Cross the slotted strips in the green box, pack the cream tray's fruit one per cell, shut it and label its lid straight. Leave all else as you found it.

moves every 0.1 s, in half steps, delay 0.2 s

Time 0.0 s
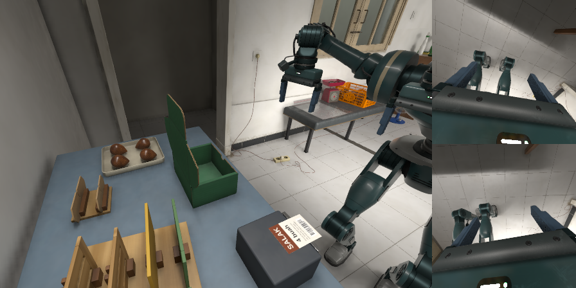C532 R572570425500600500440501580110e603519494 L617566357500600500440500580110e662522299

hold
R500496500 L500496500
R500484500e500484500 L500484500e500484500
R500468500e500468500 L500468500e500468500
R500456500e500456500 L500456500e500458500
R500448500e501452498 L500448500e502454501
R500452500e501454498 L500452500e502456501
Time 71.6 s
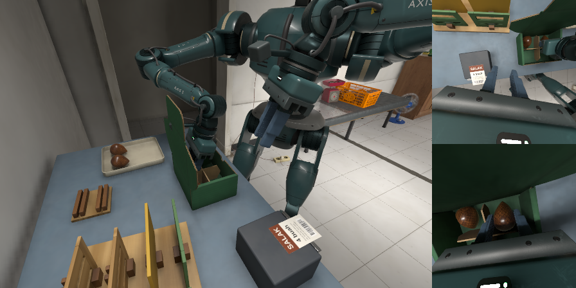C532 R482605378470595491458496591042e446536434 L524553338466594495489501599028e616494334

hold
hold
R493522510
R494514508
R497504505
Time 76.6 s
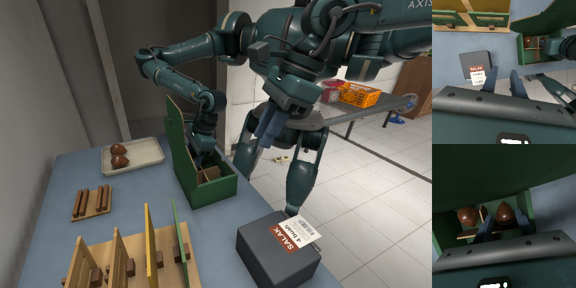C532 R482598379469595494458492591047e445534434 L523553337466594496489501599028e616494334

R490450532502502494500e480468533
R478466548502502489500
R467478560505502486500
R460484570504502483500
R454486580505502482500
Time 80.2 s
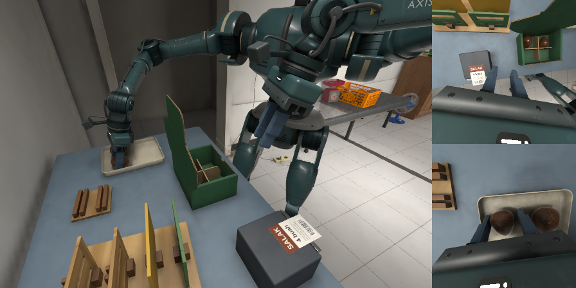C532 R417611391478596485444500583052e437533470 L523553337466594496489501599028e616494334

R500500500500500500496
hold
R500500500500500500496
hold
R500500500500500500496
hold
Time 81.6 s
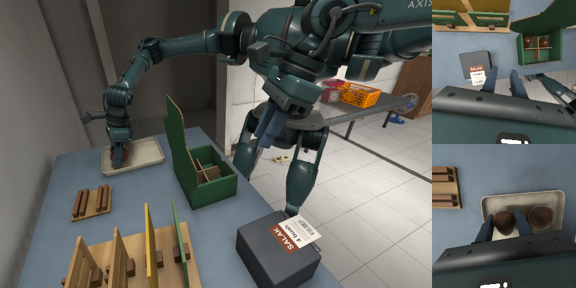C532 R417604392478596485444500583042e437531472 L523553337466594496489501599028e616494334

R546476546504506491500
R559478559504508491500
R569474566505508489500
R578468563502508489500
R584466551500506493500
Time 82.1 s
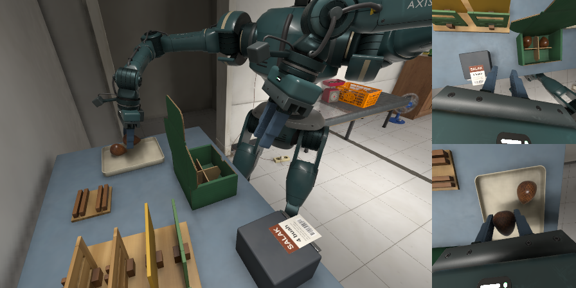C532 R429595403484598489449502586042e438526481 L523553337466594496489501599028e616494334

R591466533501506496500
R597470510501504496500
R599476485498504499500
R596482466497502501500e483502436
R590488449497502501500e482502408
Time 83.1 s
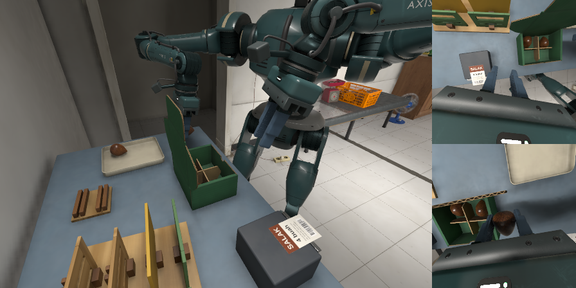C532 R478584395486598487455505589042e437527459 L523553337466594495489501599028e616494334

R566510419496500502500e536512389
R564510420496500502500e538506400
R560510422496500502500e545506408
R554510428496500502500
R541506443
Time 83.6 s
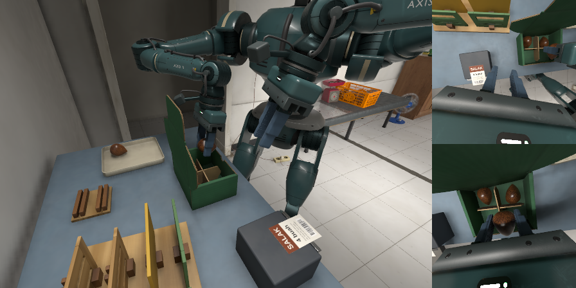C532 R494587376484598485455506589042e444529435 L524553337466594496489501599028e616494334

R526504465
R511502483
R503500495
R500500500
hold
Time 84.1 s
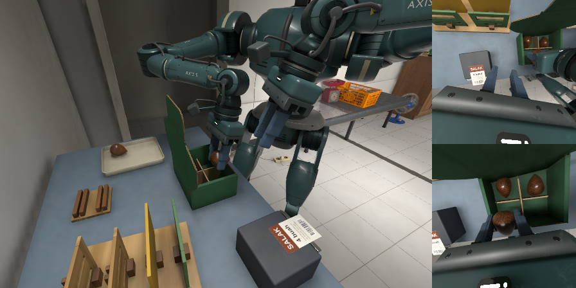C532 R502588365483597484455507589042e453531421 L523553337466594496489501599028e616494334

R500504500
R496520499
R493538500
R493552500
R494556498
R497552498497502501500e504518501
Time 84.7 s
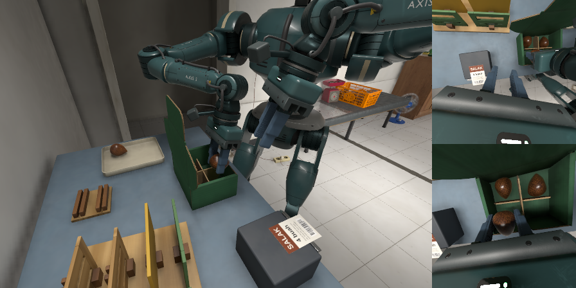C532 R501592365483597484455507589042e453534421 L523553337466594496489501599028e616494334

R501546498e506516499
R502538497500500500500
R501534498
R500528500
R500522500
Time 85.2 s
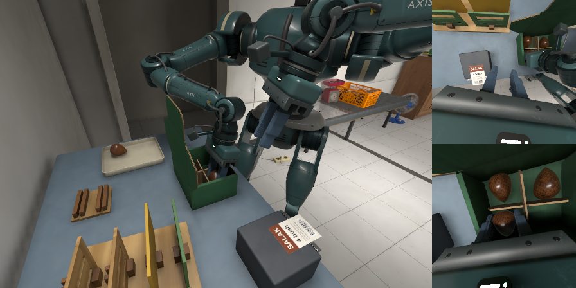C532 R501605364483597483456508589042e454540422 L523553337466594496489501599028e616494334

R502512501
hold
hold
hold
R498500499500500500510
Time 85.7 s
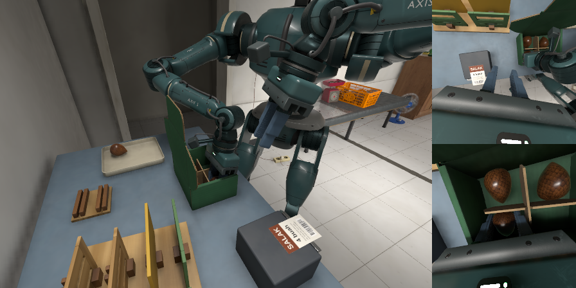C532 R501610364483597483456508589042e455542422 L523553337466594496489501599028e616494334

R498500499500500500505
hold
hold
R500490500
R501468503
R501450503
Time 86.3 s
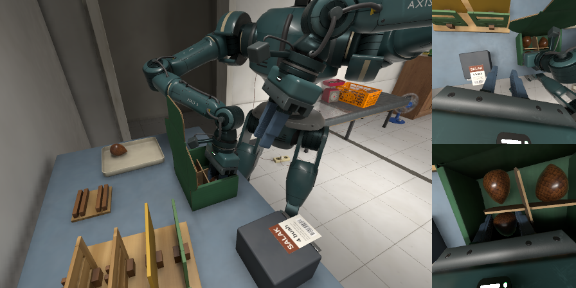C532 R501610364483597483456508589048e455542422 L523553337466594496489501599028e616494334

R501444503
R501438506500500500510e491466499
R503432514e490462501
R493436532503502499500e479464517
R475452555504506498500
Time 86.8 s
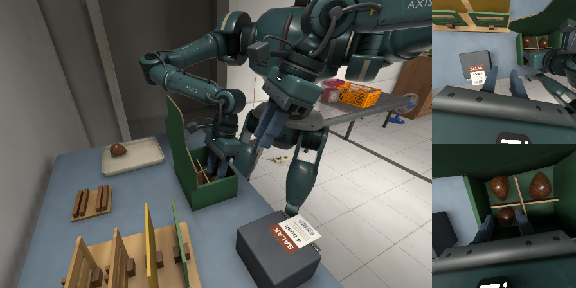C532 R501598365483597483456508589052e453536422 L523553337466594496489501599028e616494334

R455466574505508496500
R445476586507508497500
R437480590508508498500
R434484591508510498500
R429488587508510498500
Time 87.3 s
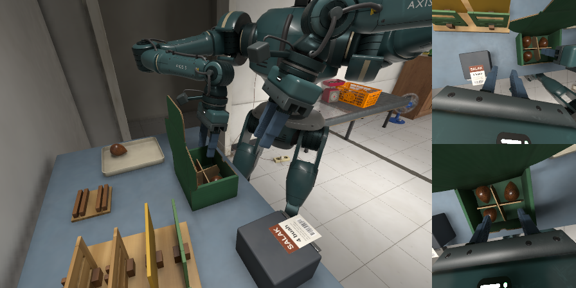C532 R491585383484598488461505592057e441529441 L523553337466594496489501599028e616494334

R425490582507510497500e478482618
R421494577506510499500e487476619
R415498573507508500500
R409502564506508502500
R402506552503508502500
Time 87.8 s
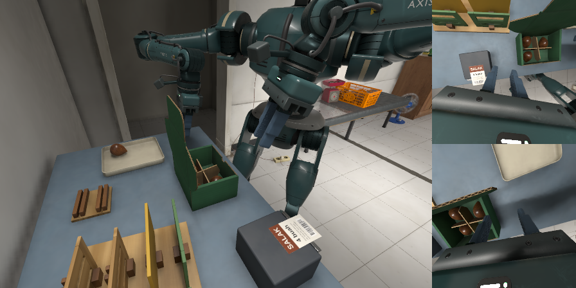C532 R473582404485599494468501595057e436525467 L523553337466594496489501599028e616494334

R398512540502508504500
R393518527501506506500
R391522511498506506500
R393524498497504508500
R396524486496504509500
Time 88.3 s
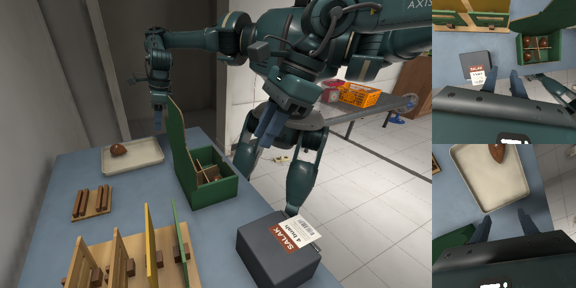C532 R447584416482598498475498597057e440523491 L524553337466594496489501599028e616494334

R401524475496502509500
R417522473496502507500
R442516478497502505500
R466508487
hold
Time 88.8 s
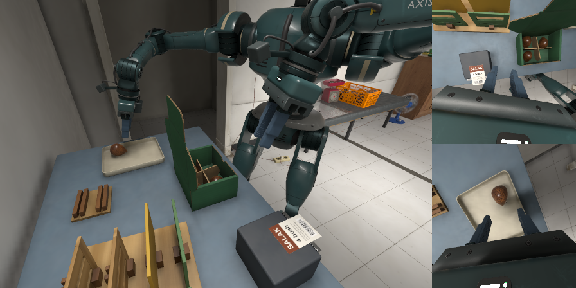C532 R420591413476597495478499598057e439525489 L523553337466594496489501599028e616494334

R497500498499500502500
R501500498
hold
R498508499500498500497
R492522497500496500500
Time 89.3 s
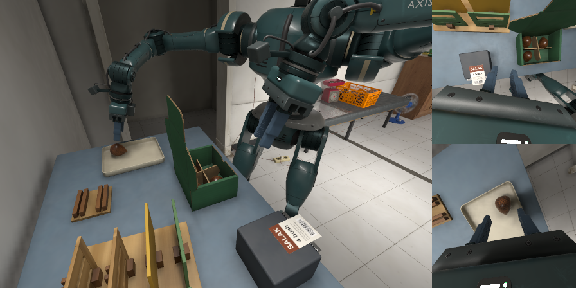C532 R415592411474597494479500598057e439525487 L523553337466594496489501599028e616494334

R487536498500494500500e497498491
R485544497500494500500e498504489
R483546496500494500500e497508486
R488548497e499514487
R489538498e499514487
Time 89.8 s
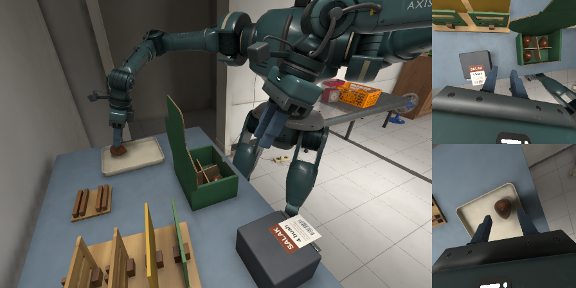C532 R413599410474596493475500597054e438526486 L523553337466594496489501599028e616494334

R491532499e499512490
R494520498e498504492
R498508499
hold
hold
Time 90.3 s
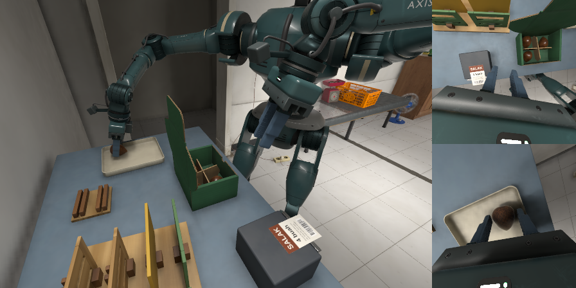C532 R410609410475597493474500596054e438529482 L523553337466594496489501599028e616494334

R500500500500500500496
hold
hold
R500500500500500500496
hold
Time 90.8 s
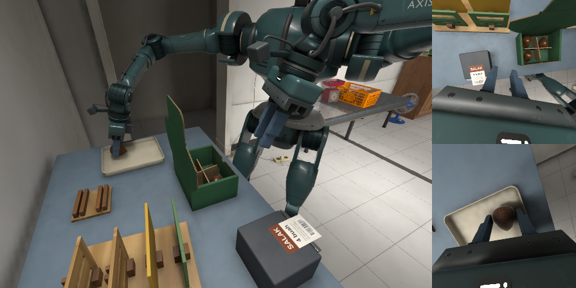C532 R410609410475597493474500596050e438529482 L523553337466594496489501599028e616494334

R500500500500500500496
hold
R500500500500500500496
hold
R502500501500500500496
hold
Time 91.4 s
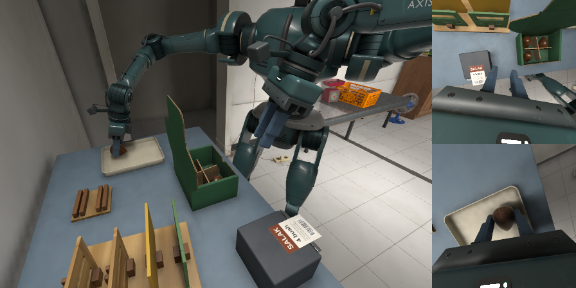C532 R410609410475597493474500596043e438529482 L523553337466594496489501599028e616494334

R500500500500500500506
hold
R500488500
R500468500
R506448502
R519436503501498498500
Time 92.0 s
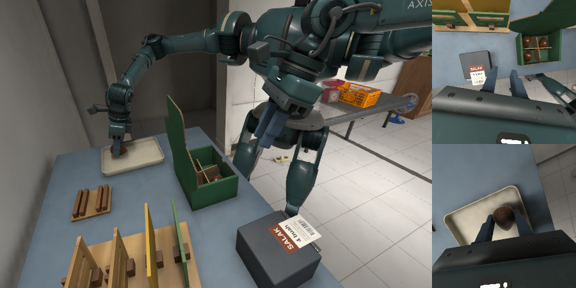C532 R410607410475597493474500596042e438528483 L523553337466594496489501599028e616494334

R544440510502496497500
R573456518503496495500
R590466520504494493500
R599468518506492492500
R602466513506490492500
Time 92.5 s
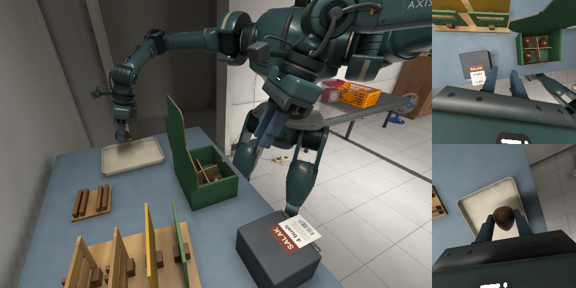C532 R420594412477597494471499596042e439525489 L523553337466594496489501599028e616494334

R604464510506490492500
R603460502506490492500
R602458489507492493500
R599462475506492494500e483494436
R596468461505492496500e482492416
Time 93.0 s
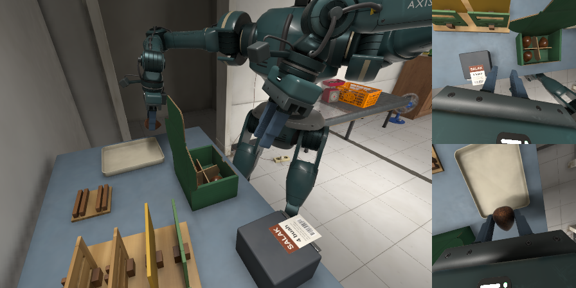C532 R447584415483599497463497593042e440523490 L523553337466594496489501599028e616494334

R590476449503494499500
R586490437501496503500
R580508431498498506500
R574524429497500508500
R570534432497502508500e527514381
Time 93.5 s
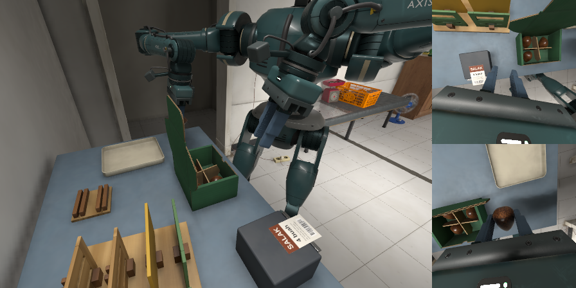C532 R472577404484599499457494590042e436523466 L523553337466594495489501599028e616494334

R564540437497502508500
R552536448497500508500
R538528465497500505500
R522516478
R508506491
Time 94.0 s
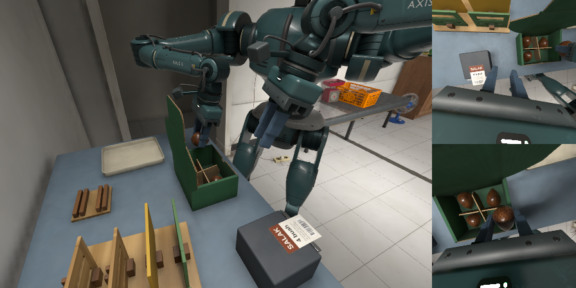C532 R489585387477597498459492591042e444528435 L524553337466594496489501599028e616494334

hold
hold
hold
R500500500
hold
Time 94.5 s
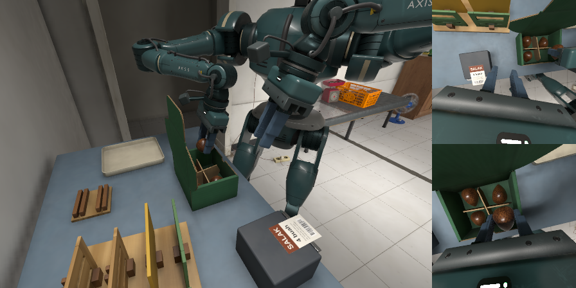C532 R492587384476597497459493591042e446529432 L523553337466594496489501599028e616494334

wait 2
R501520498
R502542497500502500500
R502554497
R501556498500502500500
R500550500
R501538498
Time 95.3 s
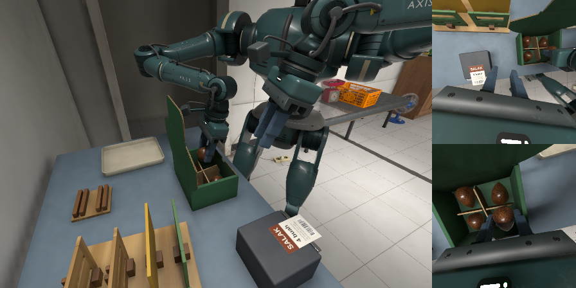C532 R493596384476597498460492591042e447533431 L523553337466594496489501599028e616494334

R504522493
R505510489
R504504491
hold
R498498506
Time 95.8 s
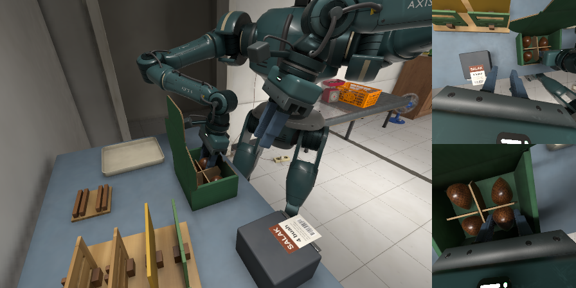C532 R493604382476597498460492591042e448538430 L524553337466594496489501599028e616494334

R493498514e491488510
R493500514e493494510
R496502507e496498507
R501508503
R500512500
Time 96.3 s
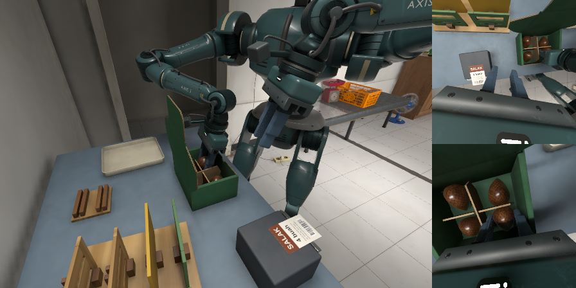C532 R492604384476597498460493591042e447537431 L523553337466594496489501599028e616494334

R500516500
R500518500
R500516500
R500514500
R501510498
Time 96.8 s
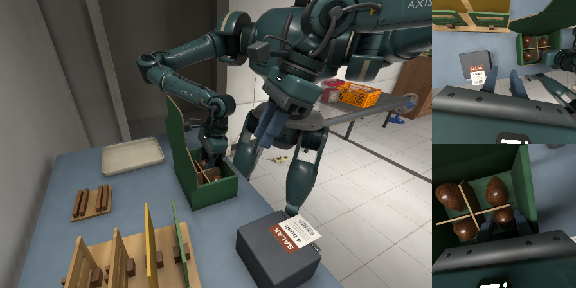C532 R493608384476597498460492591042e448539432 L523553337466594496489501599028e616494334

R501506498
R501508498500500500500
hold
hold
R502506501
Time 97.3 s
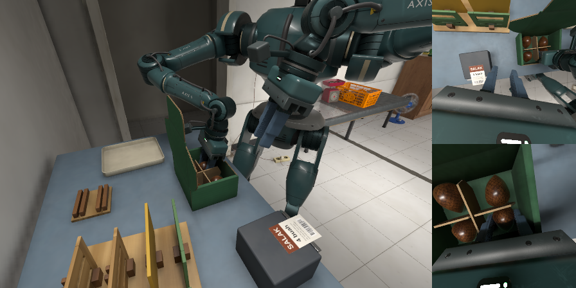C532 R492609384475597498461492592042e448540431 L523553338466594495489501599028e616494334

R500500500500500500500
hold
hold
hold
R500500500500500500510 L500504486502510501500
R500498500500500500505 L500508468504522505500
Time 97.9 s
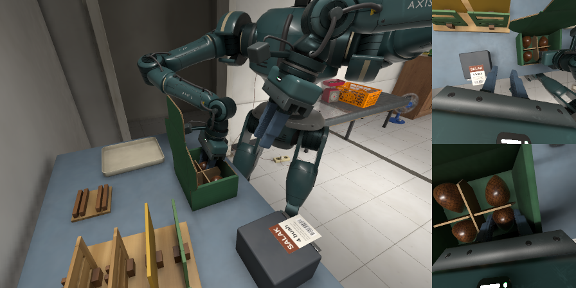C532 R492609384475597498461492592042e448540431 L524553337466594496489501599028e616494334

R501484498501500498500 L501512452503536509500
R503468499 L500514442504546512500
R503456499 L500516435505552513500
R503446499 L500518432507554512500
R506436499500498500500 L500516432504554512500
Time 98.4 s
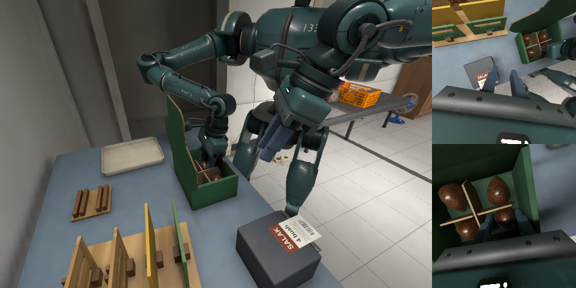C532 R493604384476597498460492591047e447537431 L523555326460591510519498598028e619505331

R511426498500494500496 L500516432504554512500e458534494
R513420492502478501500 L502516436504552512500
R510418485504462501500e503450485 L501514441504546512500
R507420483506452502496e498448492 L501510455503536509500
R502424482506448502500 L501506469503524507500
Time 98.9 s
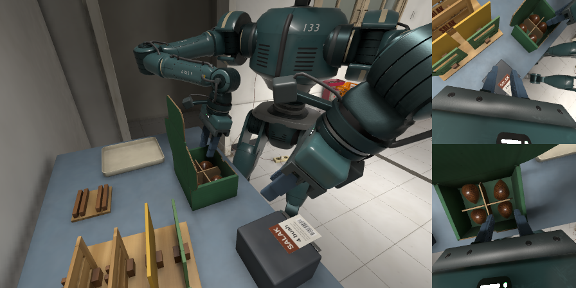C532 R495587383476597496454492588043e447530429 L524559310460586532559498580028e610513330

R498428484507446500496
R494430484508446498500 L501500496499502502500
R491432484507446497496
R490436483507446497500
R485438483507446497497
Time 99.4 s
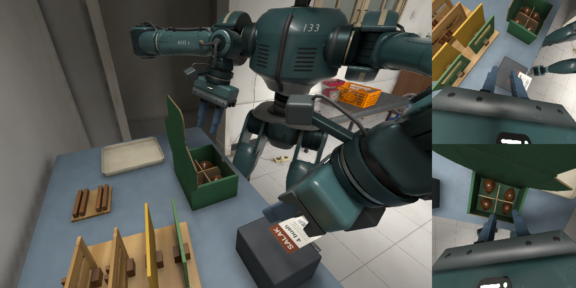C532 R495567379479597491418488556035e446518429 L524561303462583541574500567028e600517330

R482440480505446496500
R477442477506446494500
R473444475506446494500e498478511
R471446471506444494500e500476507
R468448469506444494500e503484499
